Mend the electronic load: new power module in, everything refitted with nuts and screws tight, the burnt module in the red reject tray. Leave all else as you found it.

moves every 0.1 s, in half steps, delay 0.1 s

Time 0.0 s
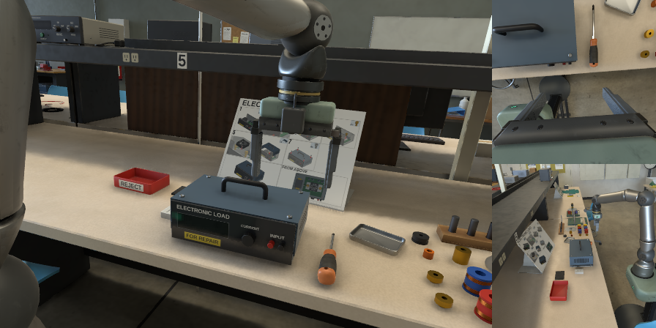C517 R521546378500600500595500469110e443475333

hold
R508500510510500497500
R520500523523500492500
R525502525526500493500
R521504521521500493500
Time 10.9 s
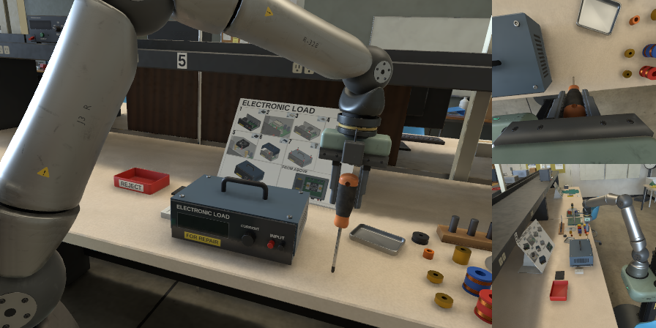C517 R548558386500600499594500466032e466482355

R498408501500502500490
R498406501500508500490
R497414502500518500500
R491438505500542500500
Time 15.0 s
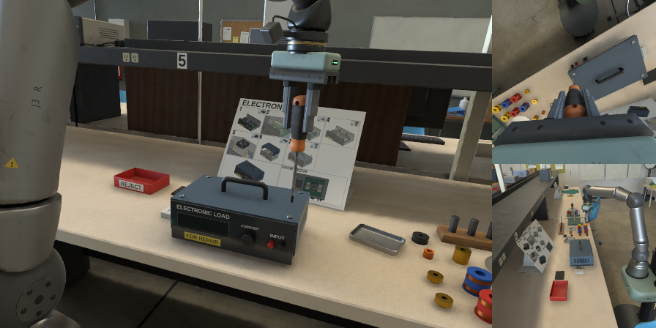C517 R525528395500600500426500568032e446476351

R500528500
R500524500
R500522500
R500518500500492500500
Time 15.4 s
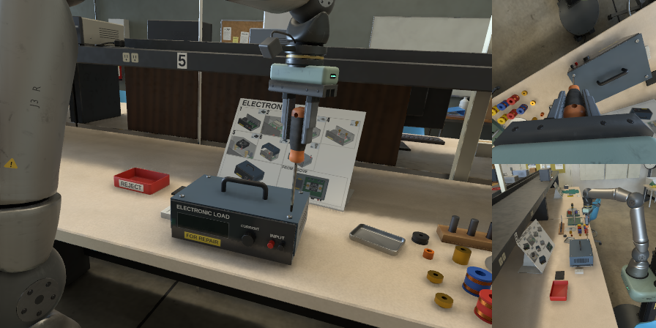C517 R525534395500600500426500568032e445476351

R502510499500452500500
R503506498502408499500
R503506498501386497500
R504504500501382497500
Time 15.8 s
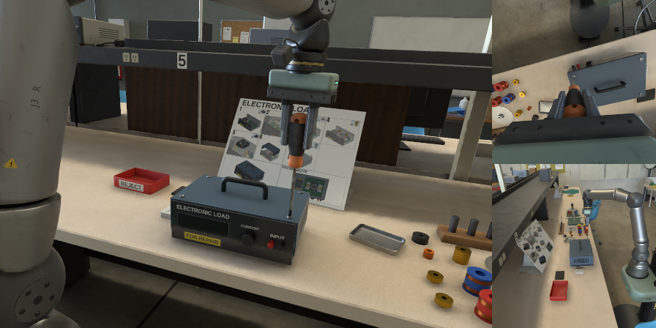C517 R525536394499600500407499538032e446476351

R504502500500384500500
R504504500500382500500
R503504501501382497500
R504504503501384497500
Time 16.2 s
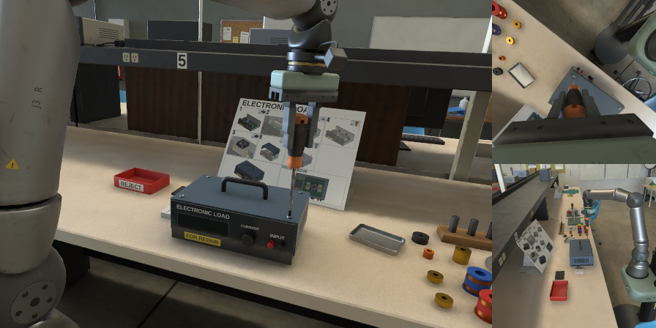C517 R525536394500600500413500452032e446476350

R504502503500382500500
R504502503500382500500
R502504503500382500500
R502504503500384500500
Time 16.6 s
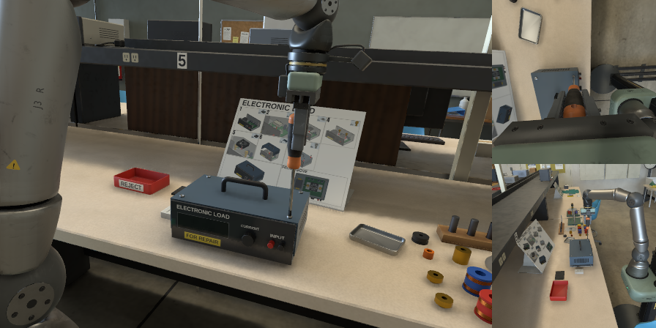C517 R526536394500600500482500402032e447476350

R500504504500384500500
R500504504500382500500
R500504504499382498500
R499504503500382500500
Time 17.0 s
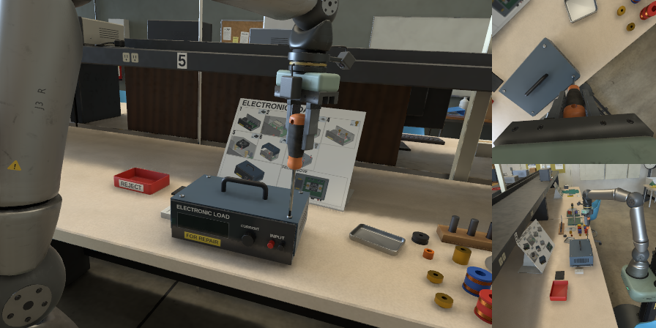C517 R526536395500600500565500424032e448476350

R499504503500382500500
R497504504499384498500
R497504502499384498500
R497504499502382499500
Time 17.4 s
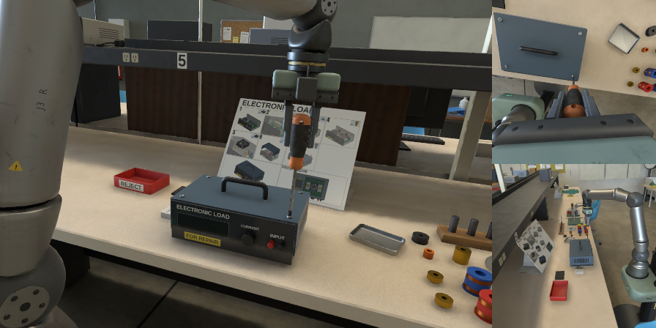C517 R526536396500600500600500503032e448476349

R497504499500382500500
R498504501499382498500
R497504499500384500500
R499504498500392500500
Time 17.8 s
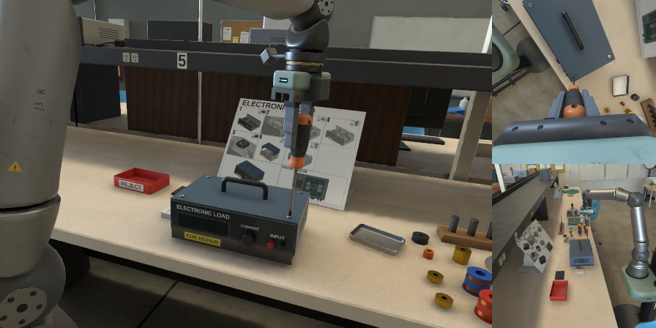C517 R525536396500600500561500579032e448476348

R499504498499432498500
R500504500500476500500
hold
hold
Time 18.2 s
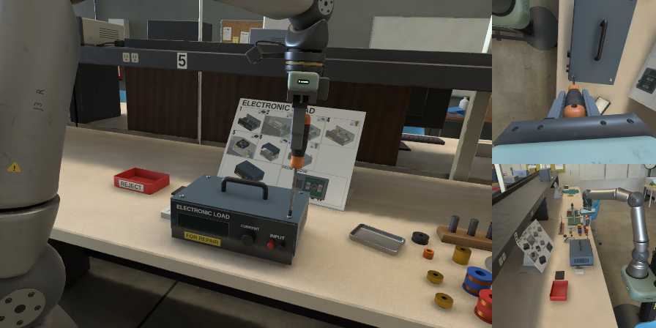C517 R525536395500600500513500599032e448476348

R500496500
R500488500500508500500
R501488502502550499500
R501494502500594500500
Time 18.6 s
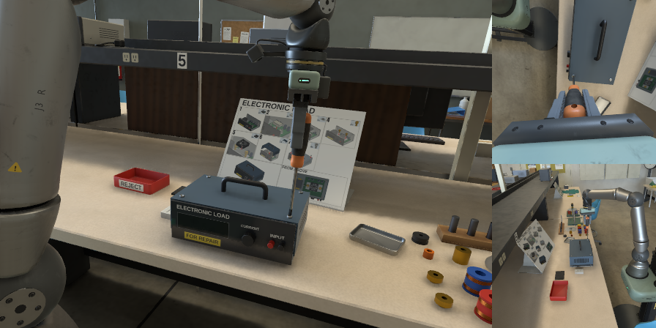C517 R525535395500600500515500599032e448476348

R503498501500612500500
R504500503500614500500
R503500501500616500500
R504500500501616502500
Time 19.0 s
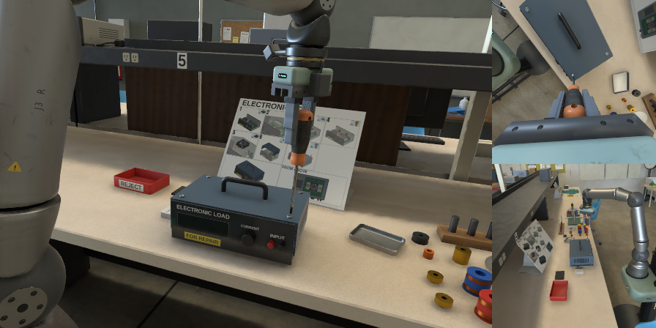C517 R525534396500600501580499559032e448476348

R503500498501616502500
R502500499500616500500
R501500497500618500500
R503500496501618502500
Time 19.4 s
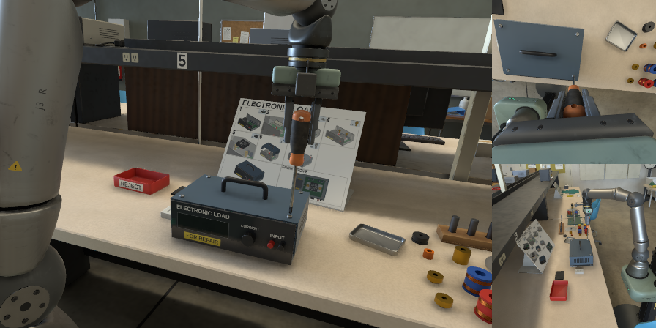C517 R526534396501600501597500475032e448476349

R503500496501616502500
R501500497501616502500
R498500497500616500500
R498500497500616500500
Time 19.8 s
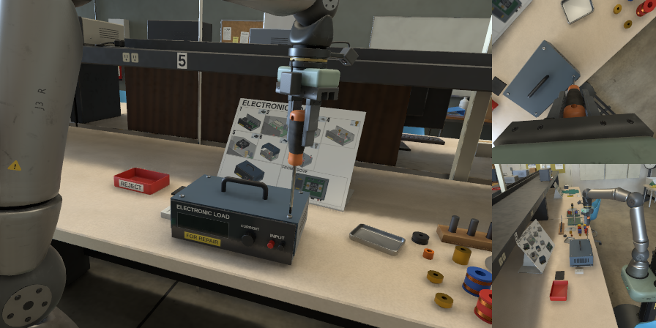C517 R526534395500600501542501409032e448476350

R498498497501618502500
R498498497501618502500
R497500499501616502500
R496500500500616500500
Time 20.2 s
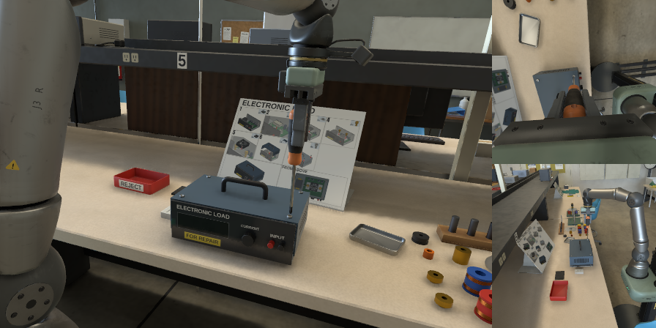C517 R526534394500600501455501410032e447476350

R497500499500616500500
R497500499500616500500
R497500502501616502500
R497500502500610500500
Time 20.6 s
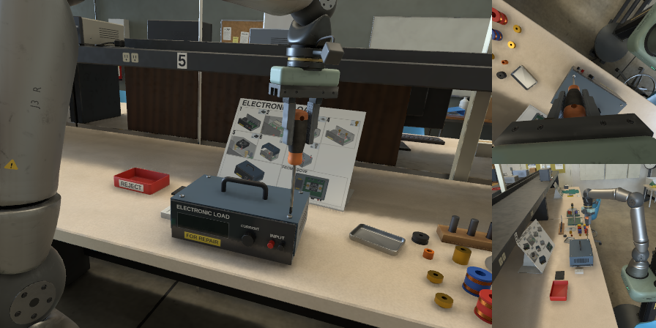C517 R525534394500600500403500478032e446476350

R498506501500568500500
R500514500500516500500
R502510499500454500500
R503504498500406500500
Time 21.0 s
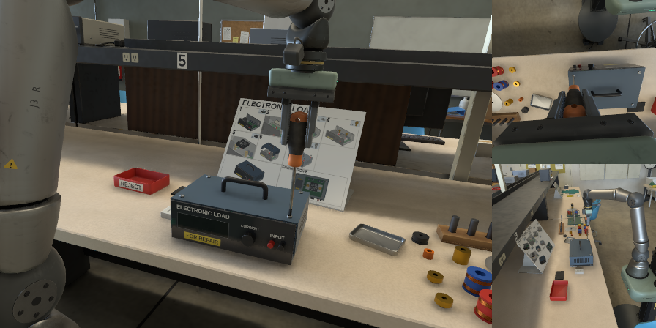C517 R525535394500600500404500528032e446476350

R503504498500386500500
R504504500499384498500
R504504500499382498500
R505504502499382498500
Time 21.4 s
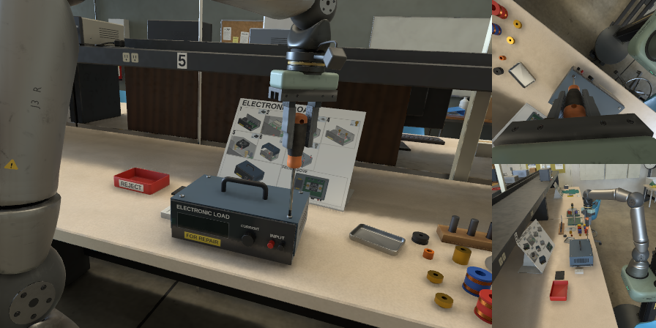C517 R525536394500600500412500452032e446476350

R504504503499384498500
R504504503499382498500
R504504503500382500500
R502504503500382500500
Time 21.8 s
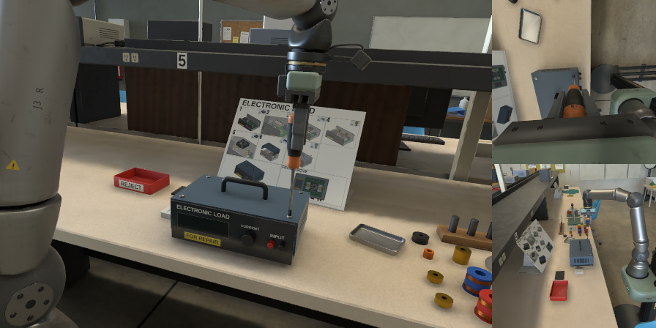C517 R526535394500600500482500402032e447476350

R500504504499382498500
R500504504499382498500
R500504504500382500500
R500504504500382500500
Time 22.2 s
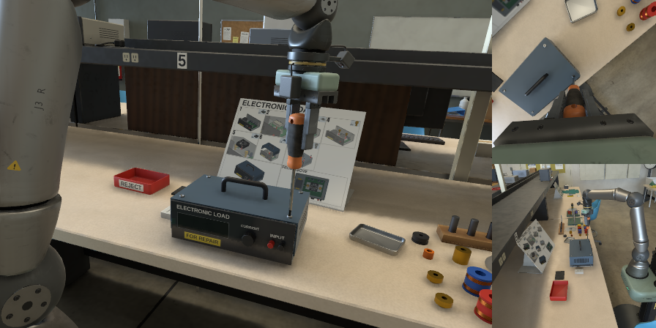C517 R526535395500600500565500424032e448476349

R499504503501382497500
R499504503502384499500
R499504503500384500500
R497504502499382498500
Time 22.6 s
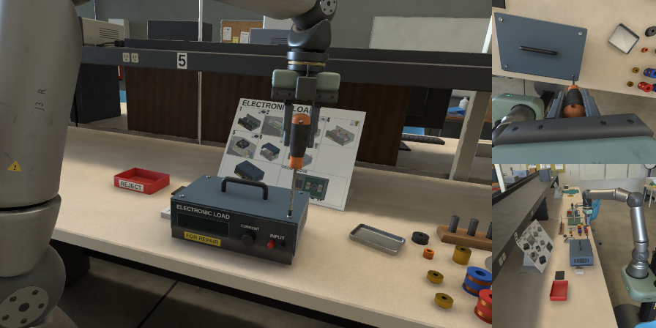C517 R526535396500600501600500503032e448476349

R496504500501382497500
R497504499502382499500
R498504501500382500500
R497504499499390498500
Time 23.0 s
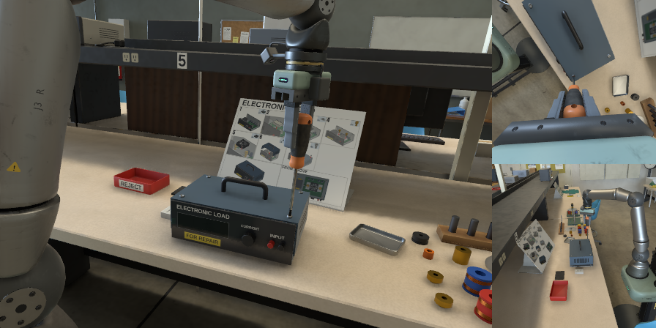C517 R525535396500600501561499579032e448476348

R499504498500432500500
R500504500500476500500
hold
hold
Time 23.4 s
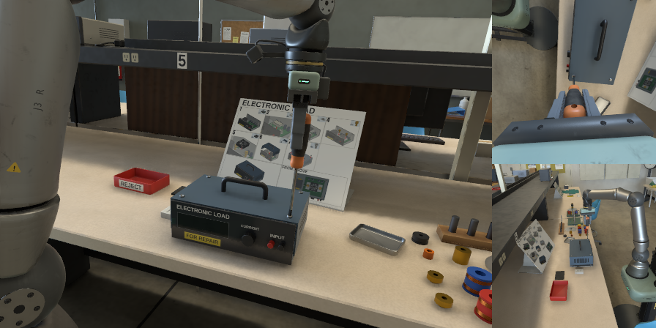C517 R525535395500600500513500599032e448476347

R500494500
R501488502500508500500
R503488501500548500500
R503496501500594500500
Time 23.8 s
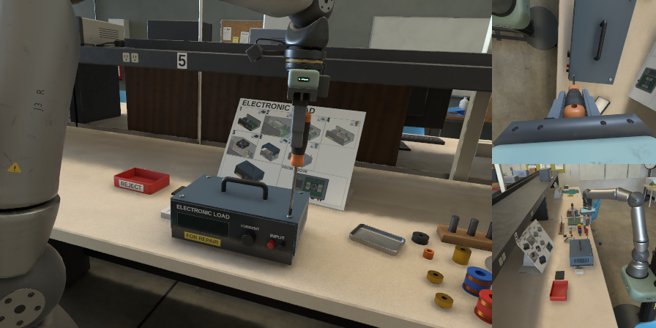C517 R525534396500600500515500599032e448476347

R503500501501614502500
R503500501501616502500
R503500501500616500500
R503500501500616500500
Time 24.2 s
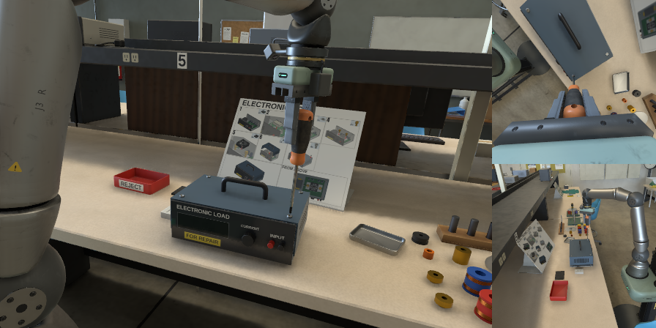C517 R525534396500600501581500559032e448476348

R502500499500616500500
R503500498500616500500
R502498499501616502500
R503500496501616502500
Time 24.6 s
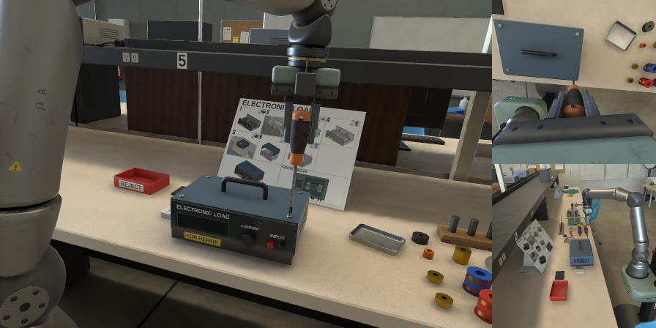C517 R526534396501600500597500475032e448476349

R503500496500616500500
R501500497500618500500
R498500497501618502500
R498500497501616502500
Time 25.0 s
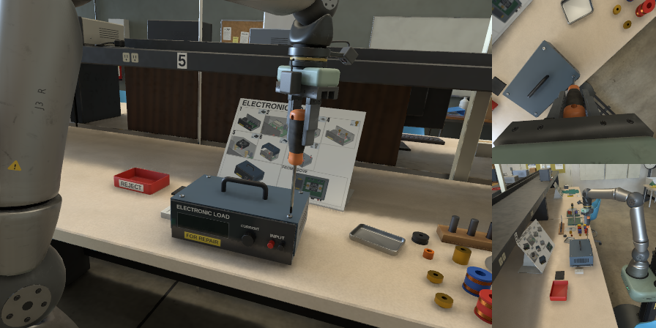C517 R526534395501600500541500409032e448476350

R498498497500616500500
R497500499500616500500
R496500497501618502500
R497500499501616502500
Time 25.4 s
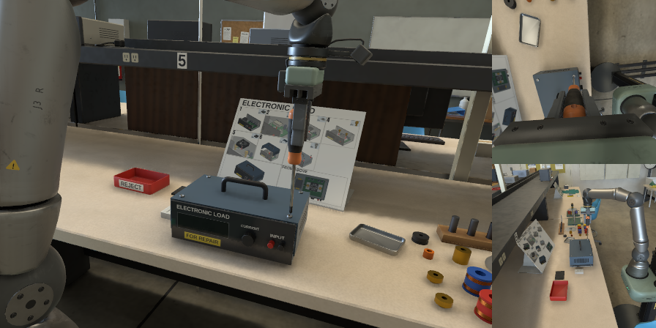C517 R526534394500600500456500410032e447476350

R497498499500616500500
R496500500500618500500
R497500499500618500500
R498500501500608500500
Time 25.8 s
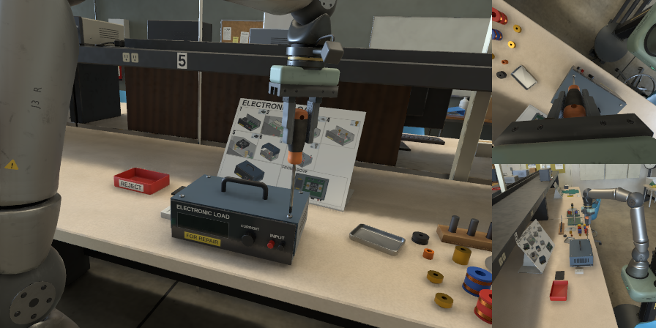C517 R525534394500600500402500478032e446476350

R498508501500568500500
R498514501500516500500
R502510499500454500500
R503504498500406500500
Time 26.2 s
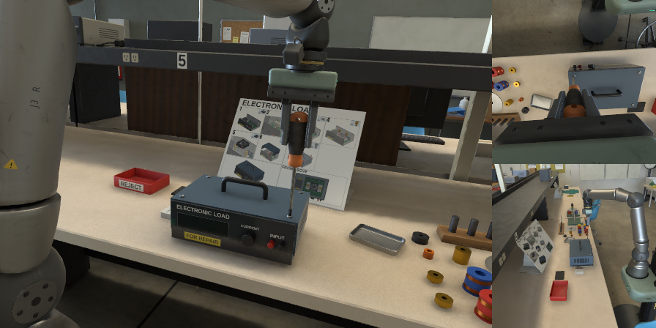C517 R525535394500600500404500528032e446476350

R504502500500386500500
R504504500499382498500
R503504501499382498500
R503502501500382500500
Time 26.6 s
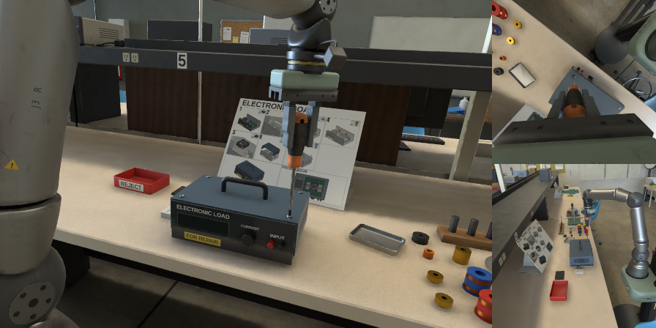C517 R525535394500600500412500452032e446476350

R504502503500382500500
R504502503499382498500
R502502503499382498500
R504504503500382500500
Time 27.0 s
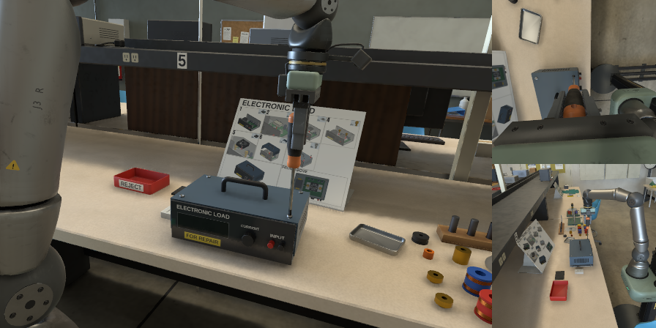C517 R526535394500600500482500402032e447476350

R502504503500382500500
R500502504499382498500
R500502504499382498500
R499502503500382500500
